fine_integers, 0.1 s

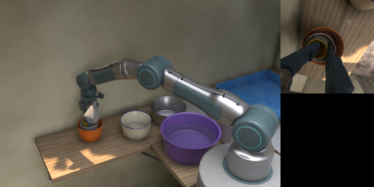R 358 687 887, 2 3 -100, -80 -60 -4, 24. Base. Camera -962 225 1906, 84 14 -52, 16 -99 0
35811,68677,88685,-27826,13823,-162,2400,0,0,0

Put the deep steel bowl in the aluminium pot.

35782,68203,91310,-27845,13831,-165,2400,2,8,-1
